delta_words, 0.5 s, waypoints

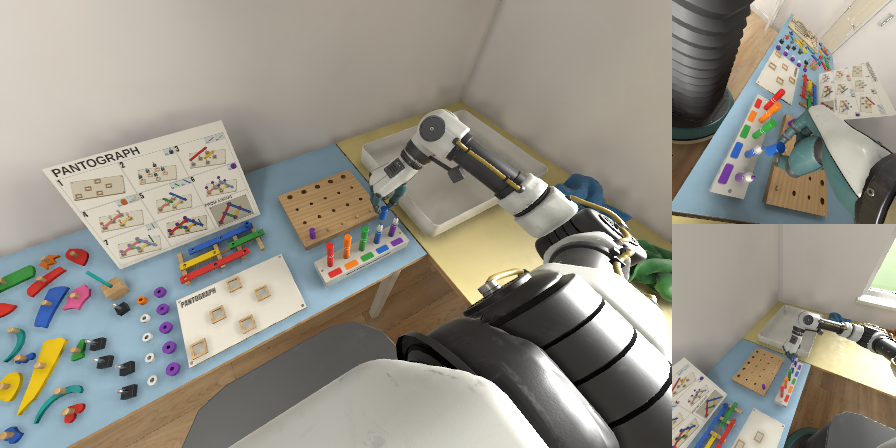R 126 523 416, 1 100 1, -93 1 -36, 5, tips 15 31 124, 16 59 125, 7 44 64, -10 41 57, -21 40 52. Base. Head -29 54. Camera 702, 1 82 57, 100 -1 0

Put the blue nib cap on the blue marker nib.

R right 1 down 2 near 12 ccw 2 tipleft 1 close 5t501512496i502489496m500501498r499500500l500501499 B500500500 E500500
